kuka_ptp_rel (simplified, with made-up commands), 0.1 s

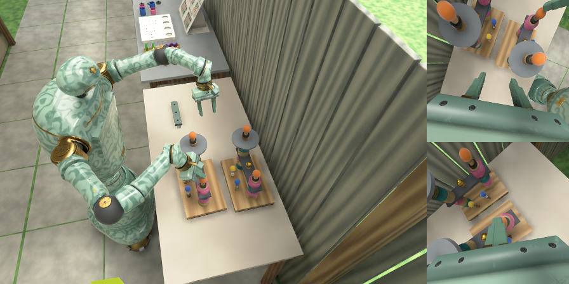R joints 110 51 -100 111 93 -80 98, 569 -219 266, 51 8 -86, -14 -98 -17, 0. L joints 112 17 -83 67 138 -110 20, 585 57 375, 10 -25 -96, -93 -37 0, 52. Torso joints 303. Base. Camera 625 -856 1309, -1 62 -79, 100 2 0

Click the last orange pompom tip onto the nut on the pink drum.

R: PTP_REL {A1 -0.35, A2 0.00, A3 -0.06, A4 -0.07, A5 -0.41, A6 0.27, A7 -0.05}
R: GRIP(0.2)
L: PTP_REL {A1 -0.03, A2 -0.10, A3 0.00, A4 -0.20, A5 -0.01, A6 -0.03, A7 -0.09}
